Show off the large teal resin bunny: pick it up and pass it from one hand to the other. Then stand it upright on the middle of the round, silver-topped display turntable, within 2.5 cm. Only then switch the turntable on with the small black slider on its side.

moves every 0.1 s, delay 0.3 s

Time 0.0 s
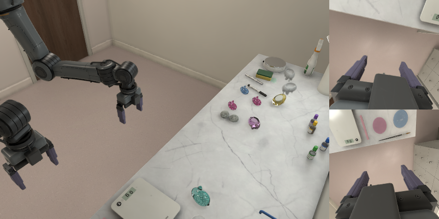C541 R406661361500600500438500421094e322634380 L462691457500600500438500421094e376646484

hold
B501502500
B502508502
B504516504
B506524505
B509531506
B511538508
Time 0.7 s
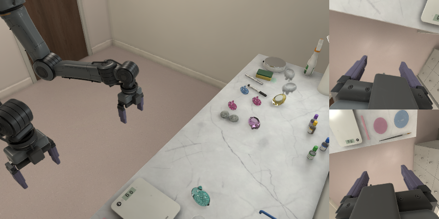C541 R408661363500600500438500421094e324634381 L464691458500600500438500421094e377646485

B512545509
B513550511
B514555512
B516559512
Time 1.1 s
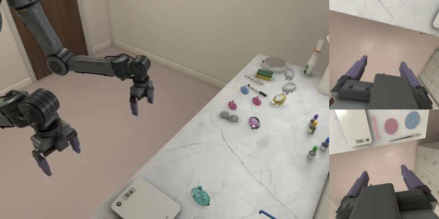C541 R423661374500600500440500420094e336634390 L476691471500600500440500420094e388646494

B517562513
B517564514
B517565514
B518566514
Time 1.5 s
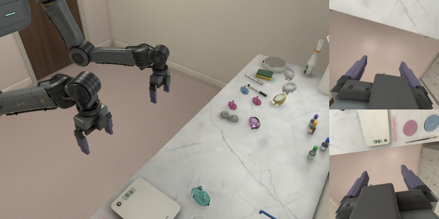C541 R446661395500600500443500418094e358634406 L496691494500600500443500418094e406646513

B518566514
B517565513
B516562513
B515558512
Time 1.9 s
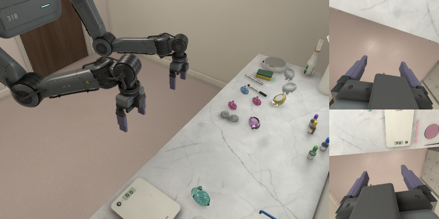C541 R473661420500600500447500415094e384634427 L518691521500600500447500415094e427646535

B515554512
B514550511
B512544509
B510538508
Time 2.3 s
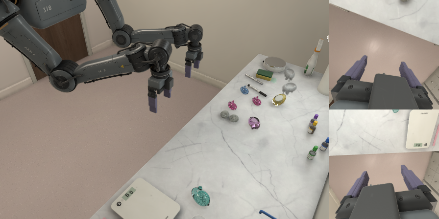C541 R497661444500600500450500413094e408634448 L538691546500600500450500413094e447646558

B508531506
B506523505
B504516504
B502508502
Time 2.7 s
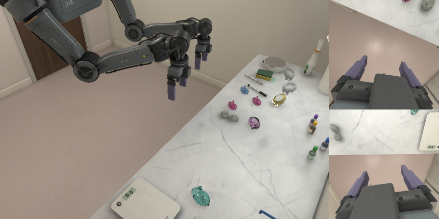C541 R513661461500600500453500412094e425634464 L551691565500600500453500412094e460646575

hold
hold
hold
hold
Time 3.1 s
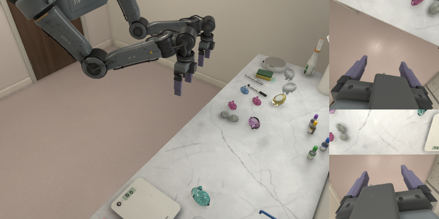C541 R517661467500600500454500411094e431634470 L555691571500600500453500411094e465646581

hold
hold
R501503491499501498500 L497498492500502498500
R503506480497503496500 L494495483499505496500
R504510466495505494500 L489493472499509494500
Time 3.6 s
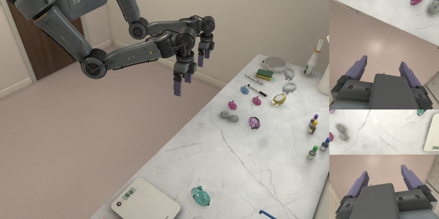C541 R517661466500600500453500411094e431634470 L554691570500600500453500411094e465646581

R506513457494507493500 L486490464499512493500
R506515452493508492500 L484488459498513492500
R508515451492507491500 L484488457497513491500
R507516450492507490500 L483488457498514490500
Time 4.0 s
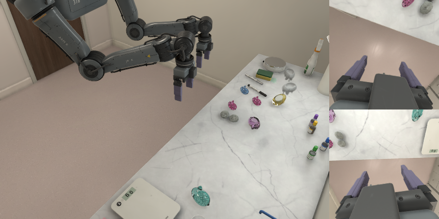C541 R518664458506600496450499414094e429635466 L552689563506600499447502415094e461647580

R507515449492508490500 L483487457498514490500
R507515450492508491500 L484487457498513491500
R508514450492507490500 L484487456498514491500
R507514450492507490500 L484487456498514491500
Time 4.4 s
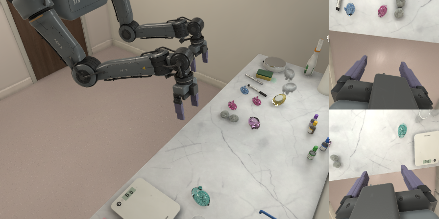C541 R522671436517597483440497420094e425636458 L545683544519598494431509428094e452649580

R506514450492508491500 L483488457498513491500
R507513451493508491500 L484487458498513491500
R506513454493507491500 L485488461498513492500
R504510464494505493500 L488491469498510494500
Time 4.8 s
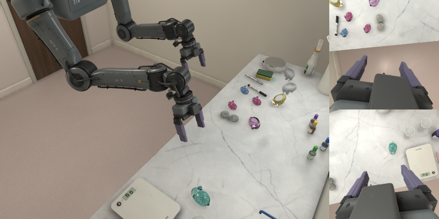C541 R524678413528591469430497428094e422636451 L537677525531594486419518444094e449649583

R503506476496503495500 L492494480498506496500
R502503489498502497500 L497497490499503498500
R501501497 L499499497
L500500500
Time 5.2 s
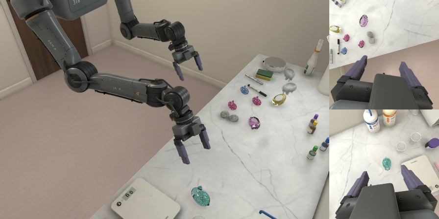C541 R527683393534584457423499436094e423633447 L531672508539589477413527459094e453649587

hold
hold
R500503500e500504500 L500504500e498504499
R500510500e500510500 L500510500e499510499
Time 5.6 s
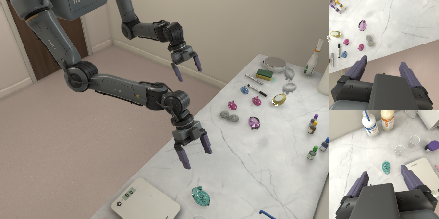C541 R527684391536582455422500438094e423633446 L530671505540588476413529461094e454648587

R499517500e500517500 L499517500e500517500
R500522500e500520500 L500522500e500520501
R500526500e501520500 L501526500e500520503
R500523500e500519500 L500523500e501519502
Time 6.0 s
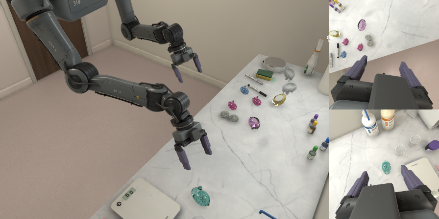C541 R527686390536582455422500438094e423635446 L530674505540588475413528461094e454651587

R500520501e500520500 L500519501e500519501
R500519500e500520500 L500518500e500520500
R500519500e500520500 L500519500e500520499
R500518500e500520500 L500519500e500520499
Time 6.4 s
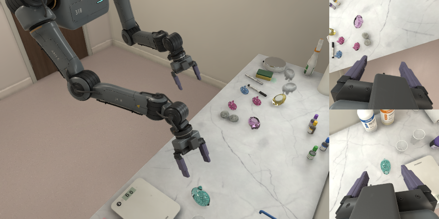C541 R527697391536582455422500438094e423644446 L530685505540588476413529461094e454659588

R500519500e500520500 L500520499e500520500
R500520500e500520500 L500520500e500520500
R500520500e500520500 L500519500e500520500
R500519500e500520500 L500519500e499520500
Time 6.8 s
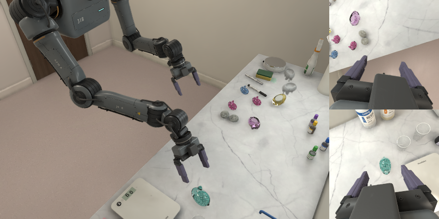C541 R527705391536582455422500438094e423653446 L530693505540588476413529461094e454668588

R500517500e500520499 L500517500e500520499
R500511500e499518499 L500511500e500518498
L500504500
hold
